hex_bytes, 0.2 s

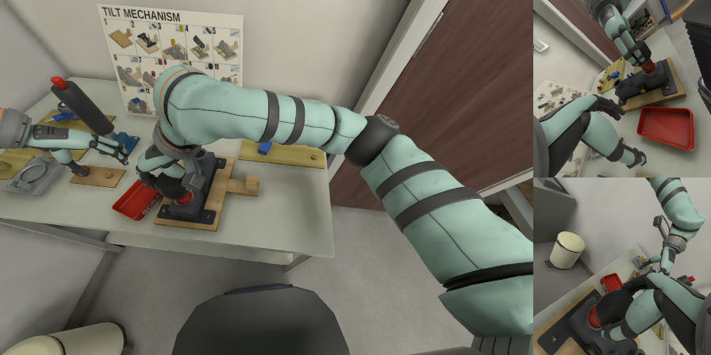R -180 316 180, -1 100 1, -100 -1 4, 55, tips 13 5 105, 21 73 105, 6 73 105. L -349 330 230, 0 100 0, -88 0 -48, 65, tips 13 -1 105, 20 -78 106, 5 -78 105. Base. Head -6 42. Camera 440, 3 85 53, 100 -3 0

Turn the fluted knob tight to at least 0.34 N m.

7FF8017FB8058008E378580486C8017F3797800800797800800800800800800800313800800800800800800800800800800800800800800
